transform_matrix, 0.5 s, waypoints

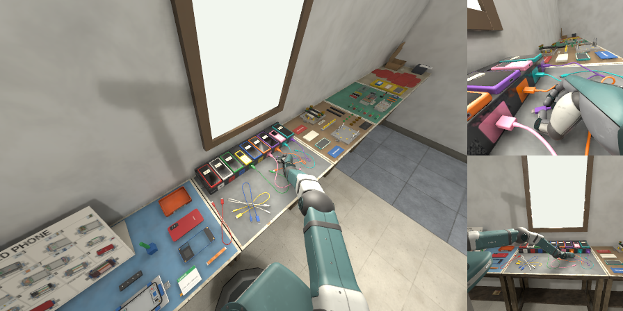R 647 574 -1, 6 77 -64, 100 -6 2, 4, tips 18 32 107, 18 60 108, 6 43 74. Base. Head 52 50. Camera -13 233 825, 40 51 -77, 79 -62 0
matrix: 0.026 0.998 0.056 0.647 0.638 -0.060 0.767 0.574 0.769 0.016 -0.639 -0.001; gripper: 0.004; thumb: 0.018 0.032 0.107; index: 0.018 0.060 0.108; middle: 0.006 0.043 0.074
base: 0.000 0.000 0.000
head: 0.908 0.873

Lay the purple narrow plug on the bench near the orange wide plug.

matrix: 0.026 0.998 0.060 0.646 0.644 -0.063 0.762 0.575 0.764 0.019 -0.645 -0.014; gripper: 0.000; thumb: 0.018 0.038 0.104; index: 0.019 0.054 0.106; middle: 0.006 0.044 0.068
base: 0.000 0.000 -0.001
